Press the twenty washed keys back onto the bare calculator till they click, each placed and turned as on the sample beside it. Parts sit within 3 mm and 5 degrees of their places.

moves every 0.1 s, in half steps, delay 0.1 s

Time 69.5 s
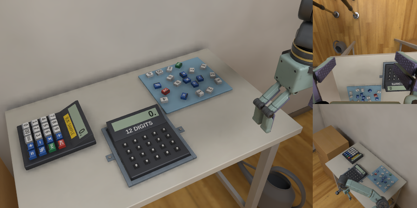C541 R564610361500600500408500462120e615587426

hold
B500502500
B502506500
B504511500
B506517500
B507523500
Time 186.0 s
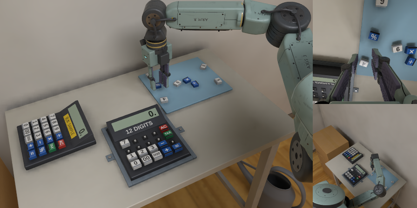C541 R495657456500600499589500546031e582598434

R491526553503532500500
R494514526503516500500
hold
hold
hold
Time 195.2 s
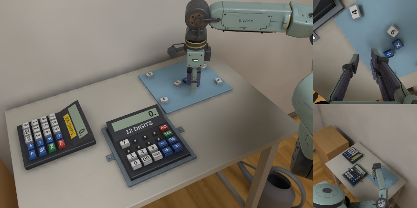C541 R527654453500600500534500594027e614598429

R524500579502596499500e502516506
R524500579500596500500e498510504
R524500579503596500500
R524500579503596500500
R524502579502598499500
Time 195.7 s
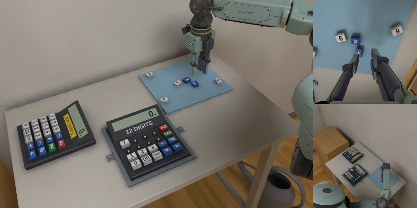C541 R533654473500600500594500535027e613599429

R524506579500596500500
R523516574502590499500
R520528567502582499500
R515530553503564500500
R510522535503542500500
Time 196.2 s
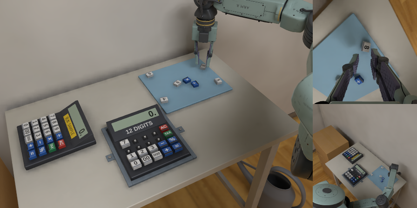C541 R538659489500600500595500470027e607600431

R504510517502522499500
R501502504500508500500
R500500500
hold
hold
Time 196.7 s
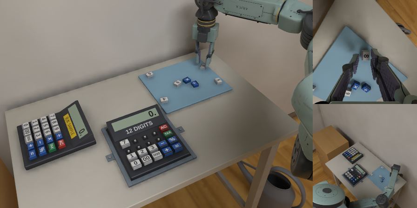C541 R539660491500600500592500461027e607600432

R500504497
R502506496
R502510496
R502512499
R500514500
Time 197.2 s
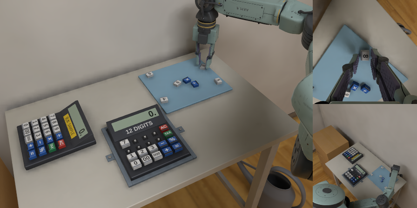C541 R539662490500600500592500461027e608601432

R500516500
hold
hold
hold
R500500500500500500489
hold
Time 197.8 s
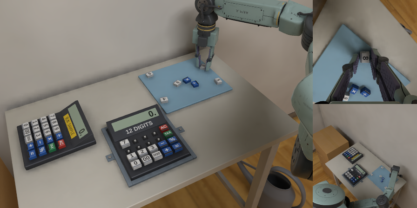C541 R539664490500600500592500461027e608602432

hold
hold
hold
R500500500500500500494
R500496500
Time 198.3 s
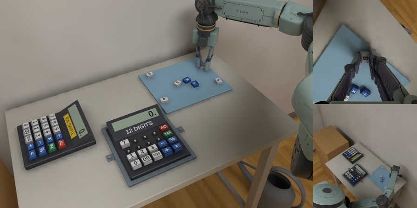C541 R539664490500600500592500461020e608602432

R500484500
R498466497500498500500
R485450479500484500500
R469446453500466497500
R450462423499444496500e493488497
